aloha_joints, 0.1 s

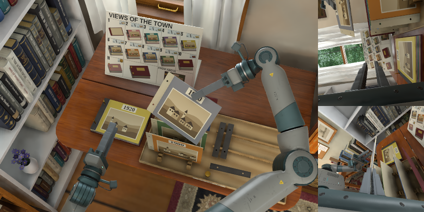R joints 87 81 -70 78 -32 97 -14, 513 -476 314, 9 87 -49, 44 -48 -76, 4. L joints 24 -3 -52 126 -13 -59 -67, 562 -174 185, 79 -62 -1, -1 1 -100, 24. Torso joints 572. Base. Camera -27 -204 1305, 48 -12 -87, -32 -94 -4
[0.426, -0.050, -0.905, 2.196, -0.223, -1.024, -1.161, 0.19, 1.520, 1.422, -1.213, 1.355, -0.561, 1.692, -0.237, 0.03, 0.572, 0.000, 0.000, 0.000]

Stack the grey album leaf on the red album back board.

[0.521, -0.087, -0.926, 2.227, -0.105, -1.093, -1.178, 0.19, 1.428, 1.445, -1.252, 1.314, -0.399, 1.669, -0.214, 0.00, 0.572, 0.000, 0.000, 0.000]
